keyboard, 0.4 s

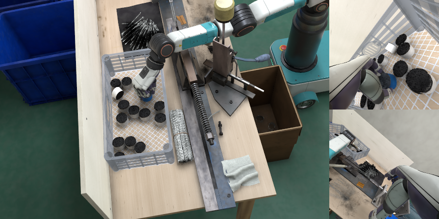R 43 993 1283, -5 100 -7, -97 -7 -23, 93, tips 15 -10 122, 21 103 119, 4 105 123, -13 105 119, -28 102 98. L -215 1280 810, 7 97 -21, 85 5 52, 16, tips 15 -20 122, 15 -70 123, 7 -32 70, -8 -28 65, -17 -31 57. Camera 2059, -10 86 50, 99 11 0

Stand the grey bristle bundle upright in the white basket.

R> w1 L> w2 x15 thumb 0 1 1 ring 0 -1 -1
